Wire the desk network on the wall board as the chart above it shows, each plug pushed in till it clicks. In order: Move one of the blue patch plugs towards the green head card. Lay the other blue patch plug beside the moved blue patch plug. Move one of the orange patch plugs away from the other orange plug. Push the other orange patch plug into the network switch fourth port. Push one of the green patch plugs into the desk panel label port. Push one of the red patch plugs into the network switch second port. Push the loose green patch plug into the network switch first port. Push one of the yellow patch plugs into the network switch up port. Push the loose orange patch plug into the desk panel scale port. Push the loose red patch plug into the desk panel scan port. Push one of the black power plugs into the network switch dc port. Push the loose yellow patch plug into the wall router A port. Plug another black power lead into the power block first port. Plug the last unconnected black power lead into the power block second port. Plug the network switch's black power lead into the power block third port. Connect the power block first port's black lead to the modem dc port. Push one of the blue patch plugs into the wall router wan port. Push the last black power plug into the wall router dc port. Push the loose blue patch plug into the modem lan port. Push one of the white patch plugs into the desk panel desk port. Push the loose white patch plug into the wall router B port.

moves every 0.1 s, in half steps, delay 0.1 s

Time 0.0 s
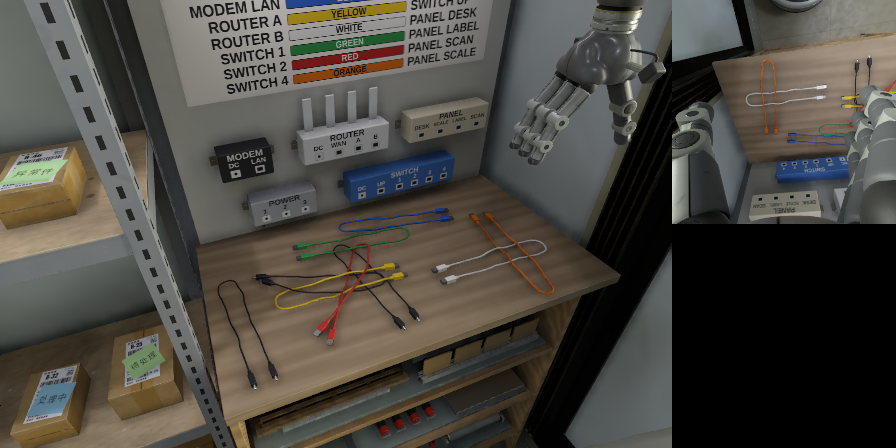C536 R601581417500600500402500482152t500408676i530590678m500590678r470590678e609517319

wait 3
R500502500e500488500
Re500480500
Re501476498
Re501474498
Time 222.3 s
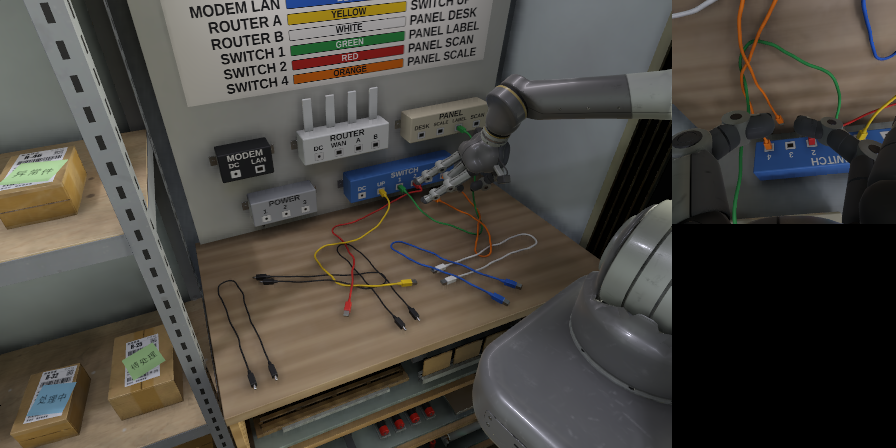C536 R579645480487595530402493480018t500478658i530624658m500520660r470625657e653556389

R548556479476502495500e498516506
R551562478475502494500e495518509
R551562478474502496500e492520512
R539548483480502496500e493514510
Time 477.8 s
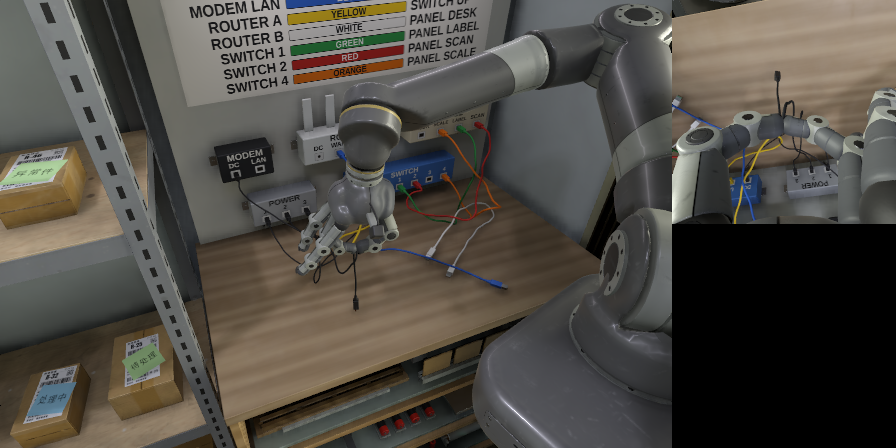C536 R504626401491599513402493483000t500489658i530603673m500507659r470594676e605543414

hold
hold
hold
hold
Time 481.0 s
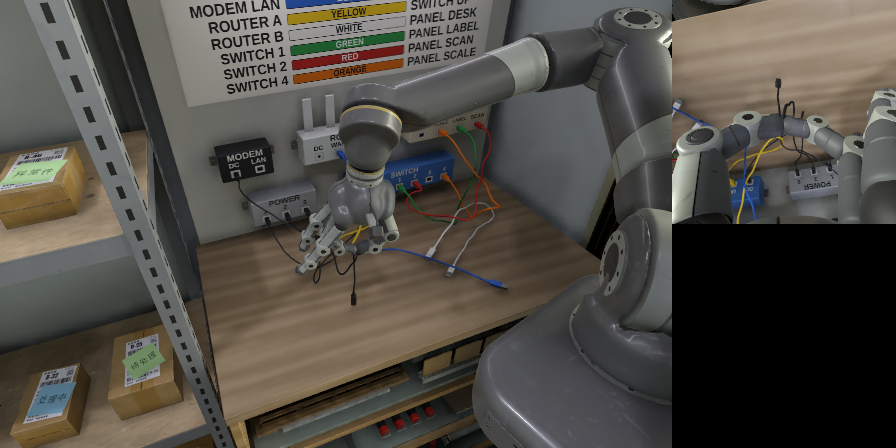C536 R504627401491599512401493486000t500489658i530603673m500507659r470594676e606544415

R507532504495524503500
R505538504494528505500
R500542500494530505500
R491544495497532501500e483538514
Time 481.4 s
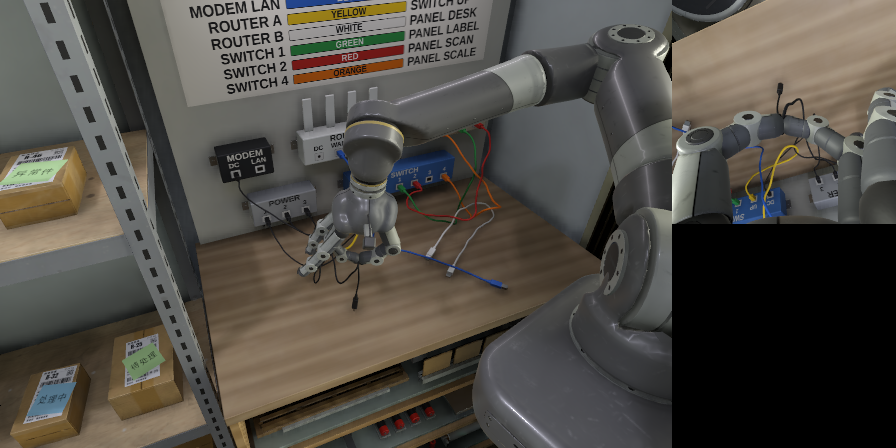C536 R505635402491599510401490505000t500489658i530603673m500507659r470594676e607550416

R484544491500532500500
R479542487500532500500
R478542485500532500500
R473542485500530500500
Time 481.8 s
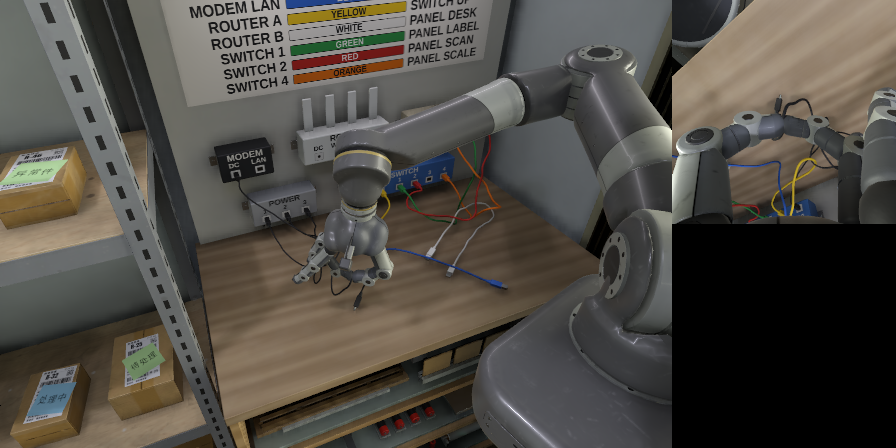C536 R502645400493599511405490530000t500489658i530603673m500507659r470594676e601557419

R471540485500528500500e455538511
R467538484502526501500
R466538483501526503500
R464538482499526502500
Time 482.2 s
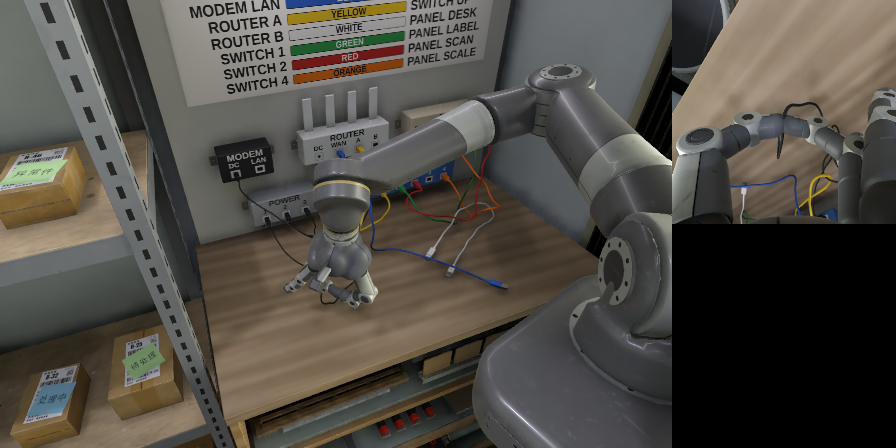C536 R495654396496599513414490551000t500489658i530603673m500507659r470594676e590565421

R463536484500526500500
R463534484500526500500e449538501
R463532484500524500500
R462530486502520501500
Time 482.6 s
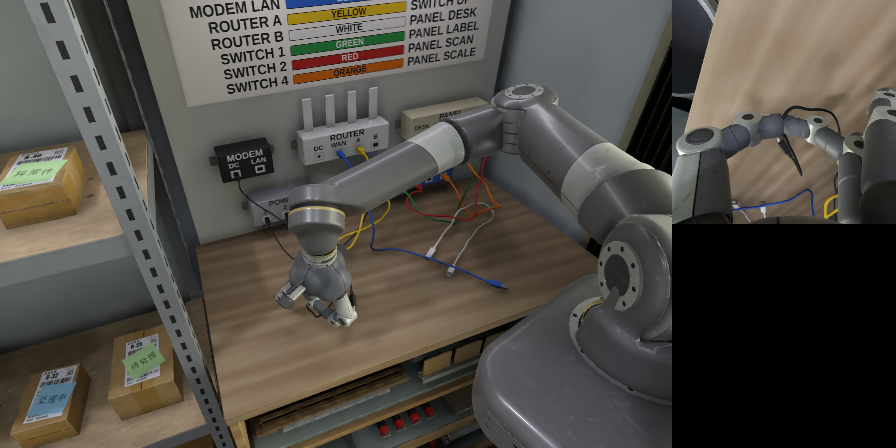C536 R487662393499599513427490567000t500489658i530603673m500507659r470594676e578573422

R462528486502518501500
R462524486499518502500
R462522488499518502500
R465520491500516500500e463524492
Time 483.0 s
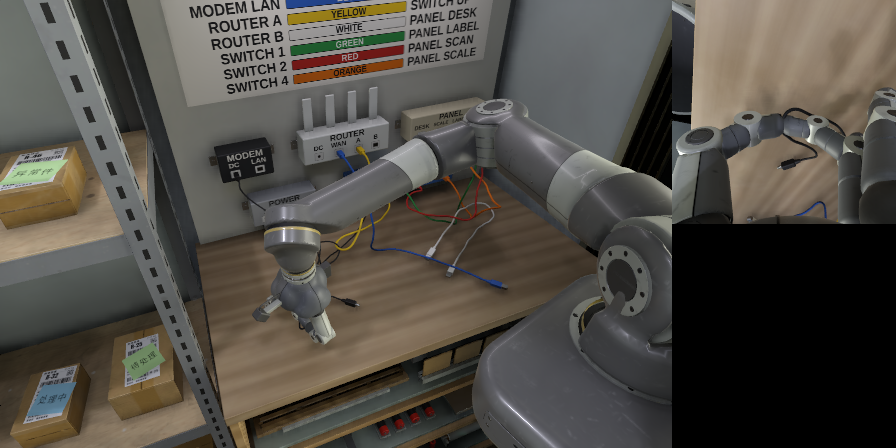C536 R478668390501599513438490578000t500489658i530603673m500507659r470594676e567578421

R469516490500512500500e471522493
R478512491499510502500e481516494
R487508496501506503500e489508496
R494504498502502501500e494506498
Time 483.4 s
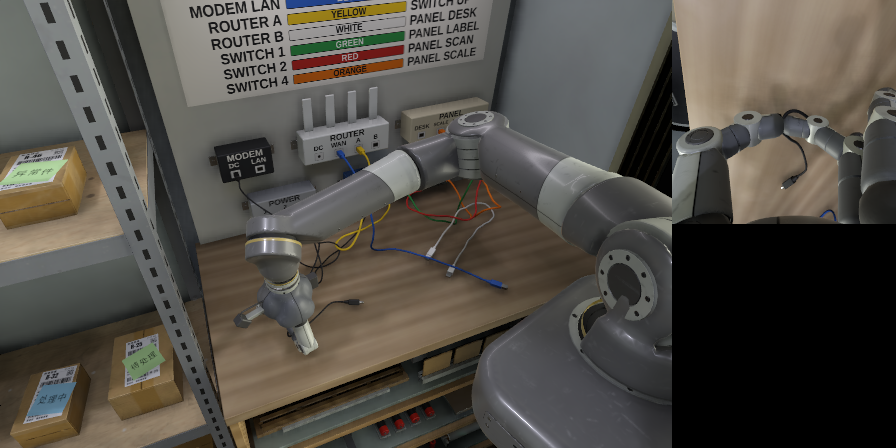C536 R472671388502599513445490583000t500489658i530603673m500507659r470594676e560583419

R498500499
hold
hold
hold
hold
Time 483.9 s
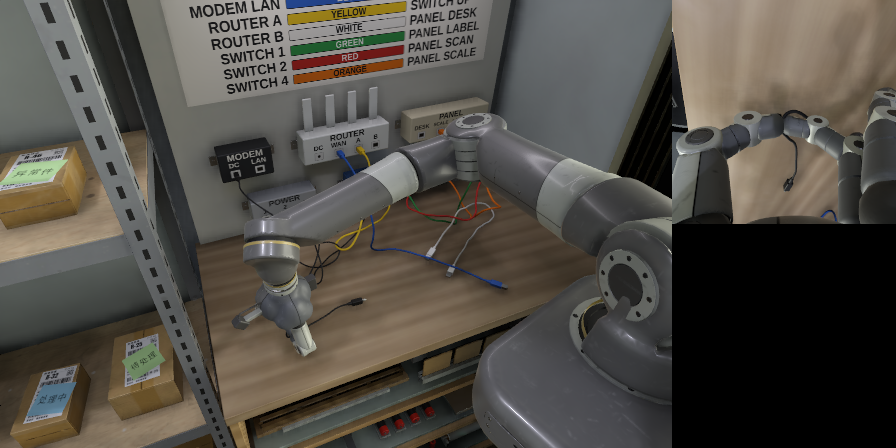C536 R472672388502599514446490583000t500489658i530603673m500507659r470594676e559584419

Rt500507496m500490494r500501499
Rt500501498m500497497r500511495
Rt500493500i500513491m500508500r500520489
Rt500488501i500520485m500514500r500518489
Rt500488500m500514501r500517488
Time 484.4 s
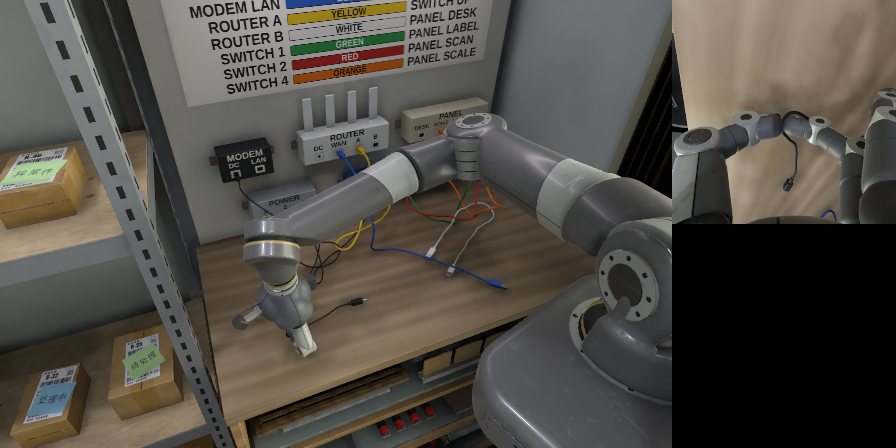C536 R472672388502599514446490583002t500486658i530608671m500511659r470608670e559584419

Rt500492500m500509501r500514489
Rt500497500i500509492m500503501
Ri500505496
R500498500i500505496m500499500
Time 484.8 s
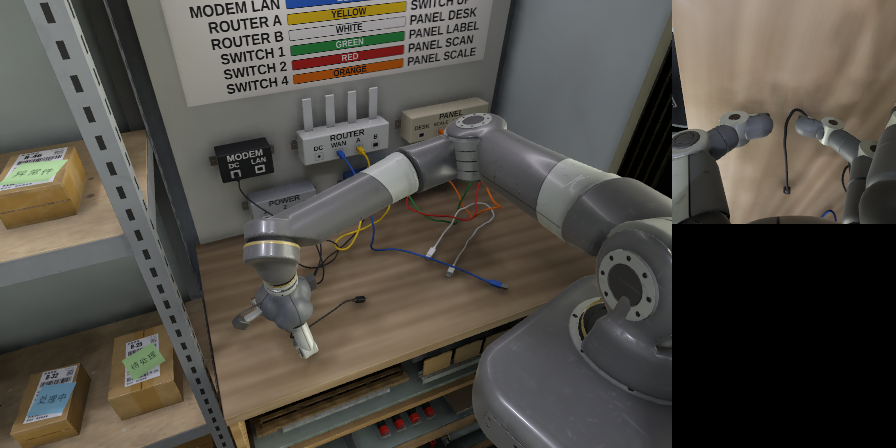C536 R472672388502599514446490583022t500476658i530621660m500522660r470624658e559584419

R500488500
R502476501
R508460507500502500500i500502498
R518450516500506500500
